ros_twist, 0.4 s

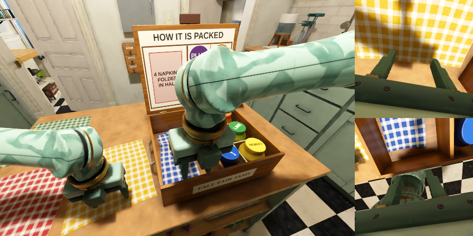R 369 -43 155, 1 0 -100, 27 -96 0, 46. L 353 181 40, 1 0 -100, 28 -96 0, 70. Base. Head 0 38. Camera 199 0 437, 79 0 -62, 0 -100 0

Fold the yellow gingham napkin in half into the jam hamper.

right_twist: {linear: {x: 0.000, y: 0.000, z: 0.000}, angular: {x: 0.00, y: 0.00, z: 0.00}}
right_gripper: {position: 0.046}
left_twist: {linear: {x: 0.183, y: 0.058, z: 0.020}, angular: {x: 0.01, y: 0.01, z: 0.00}}
left_gripper: {position: 0.058}
cmd_vel: {linear: {x: 0.000, y: 0.000}, angular: {z: 0.000}}
head: {pan: 0.00, tilt: 0.00}
